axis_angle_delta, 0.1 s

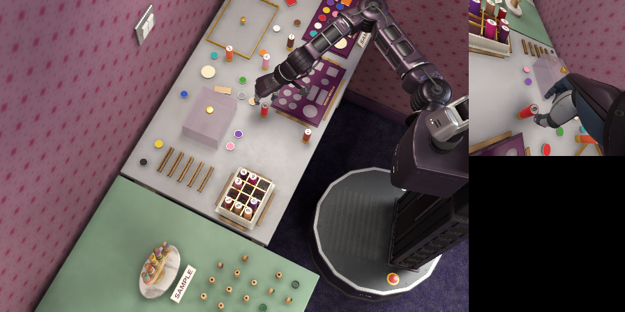R 526 -146 109, 0 0 -100, 87 50 0, 22, tips 13 15 104, 12 64 106, 5 36 62, -8 34 56, -18 33 50. Base. Camera 474 688 1801, 6 -35 -94, -98 -21 2

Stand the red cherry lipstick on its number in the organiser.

position: 0.0 0.1 -1.0; gripper: 2.3; thumb: 0.0 0.0 0.0; index: 0.0 0.0 0.0; middle: 0.0 0.0 0.1; ring: 0.0 0.0 0.0; little: 0.0 0.0 0.0
base: 0.0 0.0 0.0
